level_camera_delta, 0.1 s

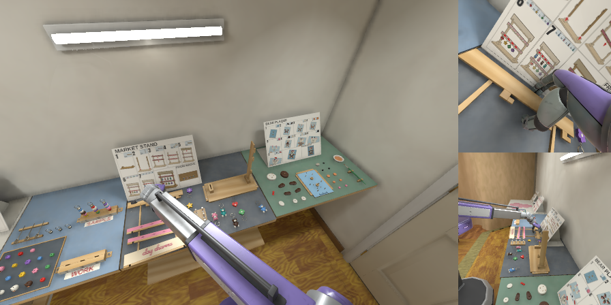R -396 862 563, -1 100 0, -31 -1 95, 55, tips 15 13 122, 24 82 123, 6 82 123, -9 31 78, -18 32 70. Base. Camera 877, 0 67 74, 100 0 0

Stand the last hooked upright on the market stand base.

R500501500500500500481t500504500i500497500m500496500r500500499l500501500
